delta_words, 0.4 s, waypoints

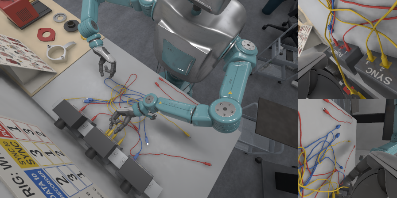R -193 636 380, -22 72 -65, 95 0 -32, 14, tips 15 26 125, 15 67 125, 6 44 74. L -138 671 113, -54 23 -81, 73 -34 -59, 9, tips 16 -30 125, 15 -65 125, 6 -43 74. Base. Camera 809, 4 93 37, 100 -4 0

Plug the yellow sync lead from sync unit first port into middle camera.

R close 1t500500500i500500500m500500500 L up 1 away 1 tipaway 0 close 9t499492500i501508500m500500500 B500500500
